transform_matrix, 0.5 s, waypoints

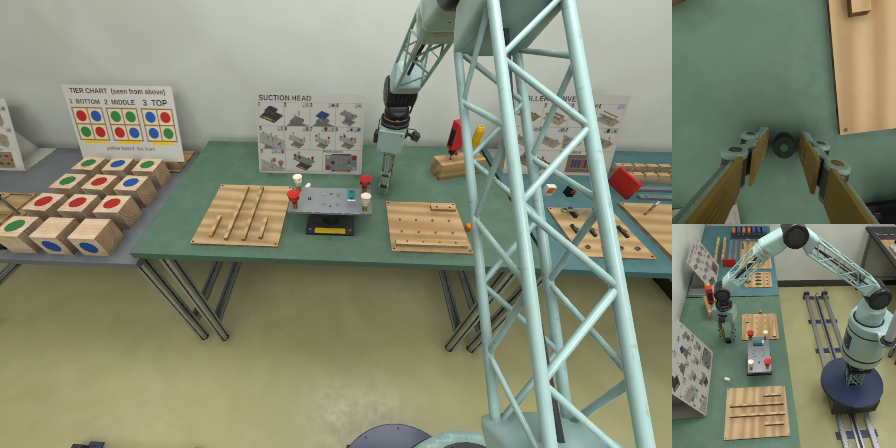R 913 68 20, 0 0 -100, -97 26 0, 45. Camera 60 214 673, 69 3 -72, 5 -100 0
matrix: -0.260 -0.966 0.003 0.913 -0.966 0.260 -0.001 0.068 0.001 -0.003 -1.000 0.020; gripper: 0.045

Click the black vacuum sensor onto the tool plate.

matrix: -0.260 -0.966 0.004 0.913 -0.966 0.260 -0.001 0.068 0.000 -0.004 -1.000 0.021; gripper: 0.020
